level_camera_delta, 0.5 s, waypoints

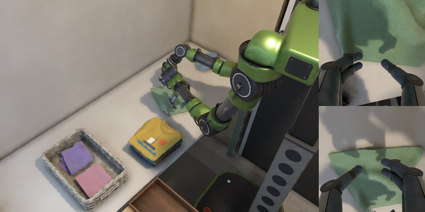R 68 1177 1335, 2 100 0, 99 -2 16, 38, tips 0 -28 146, 12 27 147, -12 27 147. L 121 1179 1161, -5 100 -1, 95 5 30, 38, tips 0 28 146, 12 -27 147, -12 -27 147. Base. Camera 2050, 1 72 70, 100 -1 0

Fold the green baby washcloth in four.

R515533500500503500501t500500500i500500500m500500500 L514532505501498495500t500500500i500501500m500501500 B500500500
